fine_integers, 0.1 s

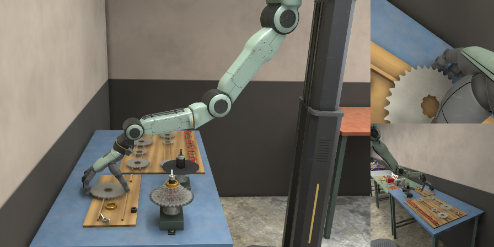R 706 267 18, -11 4 -99, 98 15 -10, 115, tips 21 -18 146, 39 131 141, 6 130 141, -16 150 128. Base. Camera 298 1452 678, 9 -95 -30, -99 -10 2
70578,26685,1773,-19835,-22967,585,11520,2054,-1789,14572,3943,13073,14119,621,13009,14057,-1601,15011,12838,0,0,0

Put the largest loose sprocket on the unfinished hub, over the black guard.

70877,26696,1960,-19827,-22943,601,11520,2055,-2038,14419,3950,13417,13917,622,13484,13859,-1601,15315,12583,3,0,-1
